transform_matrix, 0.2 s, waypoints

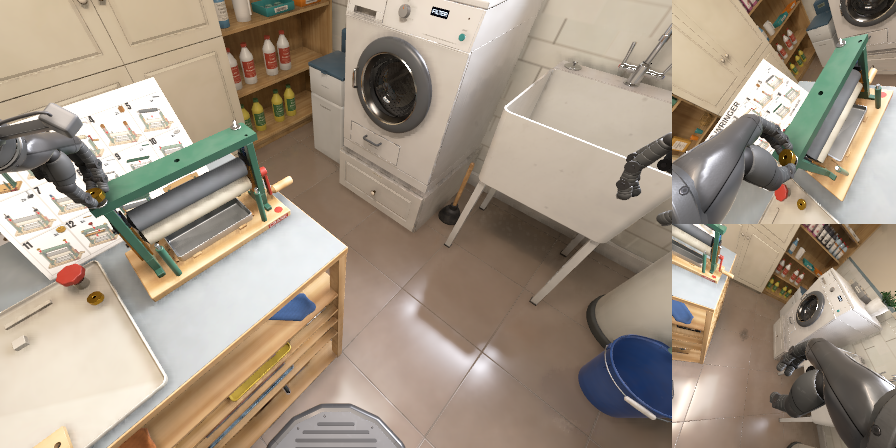R 335 -397 1162, 0 0 -100, 94 34 0, 33, tips 15 23 125, 24 70 126, 6 71 126, -10 40 66, -21 39 60. L 416 388 1098, 0 1 -100, -97 -24 0, 18, tips 15 -30 124, 24 -62 125, 6 -64 125, -10 -43 56, -22 -42 51. Base. Head 0 50. Camera 70 0 1439, 64 0 -77, 0 -100 0
right matrix: -0.343 0.939 -0.001 0.335 0.939 0.343 0.001 -0.397 0.001 0.000 -1.000 1.162; gripper: 0.033; thumb: 0.015 0.023 0.125; index: 0.024 0.070 0.126; middle: 0.006 0.071 0.126; ring: -0.010 0.040 0.066; little: -0.021 0.039 0.060
left matrix: 0.235 -0.972 0.002 0.416 -0.972 -0.235 0.009 0.388 -0.008 -0.004 -1.000 1.098; gripper: 0.018; thumb: 0.015 -0.030 0.124; index: 0.024 -0.062 0.125; middle: 0.006 -0.064 0.125; ring: -0.010 -0.043 0.056; little: -0.022 -0.042 0.051
base: 0.000 0.000 0.000
head: -0.001 0.873

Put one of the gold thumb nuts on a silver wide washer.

right little: -0.021 0.039 0.059
left matrix: -0.155 -0.988 -0.003 0.415 -0.988 0.155 0.009 0.388 -0.009 0.004 -1.000 1.097; gripper: 0.003; thumb: 0.019 -0.057 0.114; index: 0.022 -0.049 0.120; middle: 0.006 -0.052 0.120
